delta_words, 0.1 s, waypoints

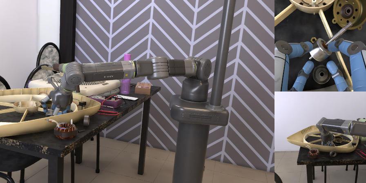R -353 383 1219, -46 79 40, 88 35 31, 43, tips 0 -29 147, 30 0 146, 1 29 146, -30 0 147. Camera 426, 2 21 98, 100 -8 0

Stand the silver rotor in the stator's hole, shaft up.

R right 9 up 21 near 5 tipnear 3 cw 4 close 5t500504500i496500500m499496500r505500500
